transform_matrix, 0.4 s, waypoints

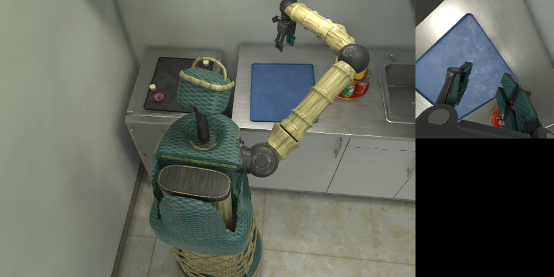R 816 -245 219, -1 -1 -100, 68 -73 0, 56. Base. Camera -691 -262 1602, 52 18 -83, 21 -98 -8
matrix: 0.729 0.684 -0.007 0.816 0.684 -0.729 -0.006 -0.245 -0.009 0.000 -1.000 0.219; gripper: 0.056
base: 0.000 0.000 0.000

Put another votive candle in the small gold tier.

matrix: 0.718 0.696 -0.003 0.835 0.696 -0.718 -0.005 -0.104 -0.006 0.001 -1.000 0.167
